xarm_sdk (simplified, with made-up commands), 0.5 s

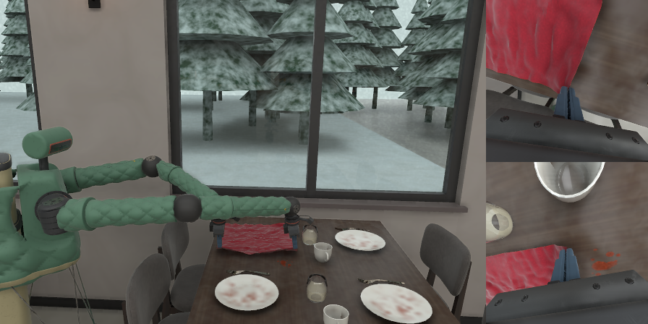R 1048 -600 56, 17 0 -98, -54 -84 -9, 1. L 743 -410 56, 8 11 -99, -53 -83 -14, 2. Camera -31 -1874 843, 51 83 -23, 85 -52 1
right.set_servo_cartesian([1047.8, -599.5, 56.1, -174.5, -8.4, -33.4])
right.set_gripper_position(8)
left.set_servo_cartesian([743.2, -409.6, 56.5, -172.1, -0.5, -32.7])
left.set_gripper_position(15)

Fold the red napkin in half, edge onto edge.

right.set_servo_cartesian([1047.8, -600.0, 55.3, -174.4, -8.3, -33.4])
right.set_gripper_position(0)
left.set_servo_cartesian([742.9, -410.0, 56.2, -172.1, -0.5, -32.6])
left.set_gripper_position(46)
